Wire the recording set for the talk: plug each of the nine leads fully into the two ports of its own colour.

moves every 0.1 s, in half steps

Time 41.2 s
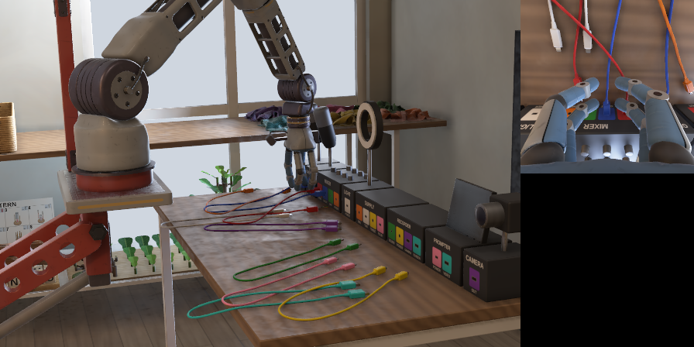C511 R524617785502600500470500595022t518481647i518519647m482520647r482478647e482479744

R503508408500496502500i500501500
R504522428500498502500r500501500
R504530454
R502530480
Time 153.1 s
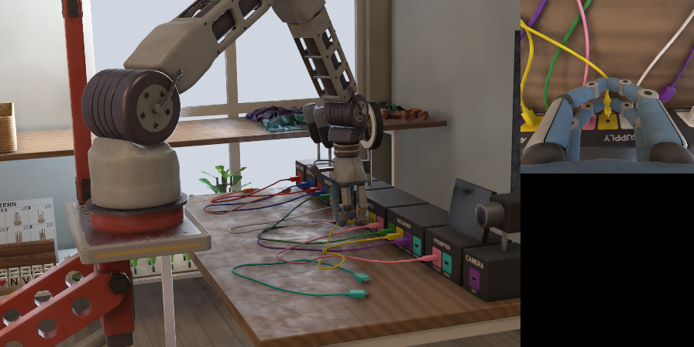C511 R548624711501600501472500596000t519495644i518505644m482510645r482490645e507485668

R512500503500502498500
R512500503
R510500503
R510500503
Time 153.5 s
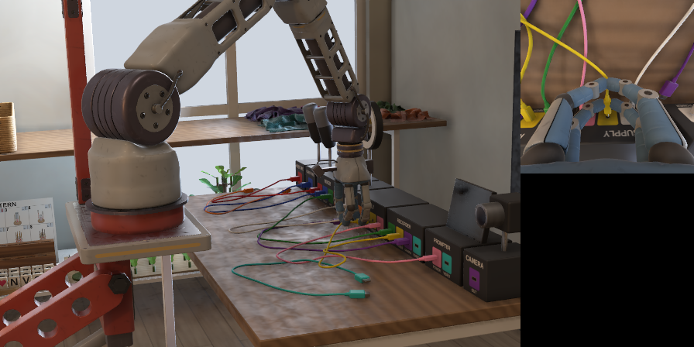C511 R550624712502600501473500596000t519495644i518505644m482510645r482490645e507486668

R512500503
R512500505
R514500505
R516500505
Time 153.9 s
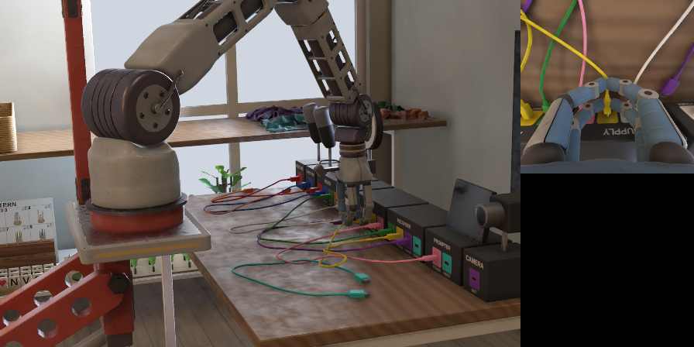C511 R551624712502600500473500596000t519495644i518505644m482510645r482489645e508487668

R518500506
R520498506
R521498508
R525498508
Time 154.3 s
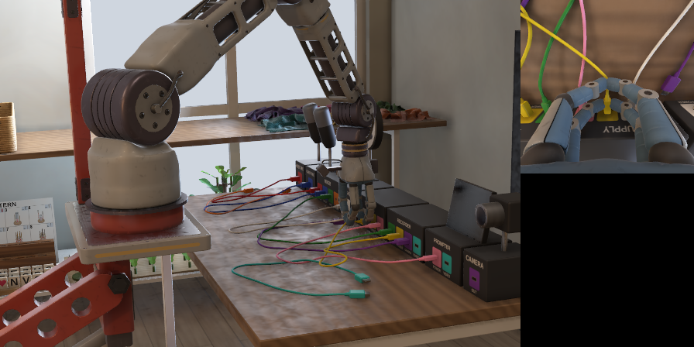C511 R553624712502600500473500596000t519495644i518505644m482510645r482489645e509488668

R520500506
R500500500500500500500
R500500502502500498500
hold
